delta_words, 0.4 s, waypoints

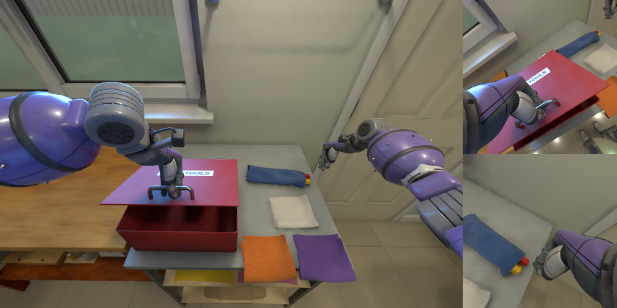R 359 496 483, -20 96 -20, -4 20 98, 0, tips 14 39 124, 21 48 125, 4 49 125, -13 51 121. L -132 342 247, 4 93 -36, -4 -36 -93, 0, tips 15 -43 123, 21 -51 125, 5 -48 124, -13 -47 122. Base. Head 0 42. Camera 1442, 0 67 75, 100 0 0

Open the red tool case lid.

R away 1 open 1t500503499i500501500m500500500r500500500 L up 41 away 32 tipaway 3t503479491i498511495m500504497r500500500 B500500500
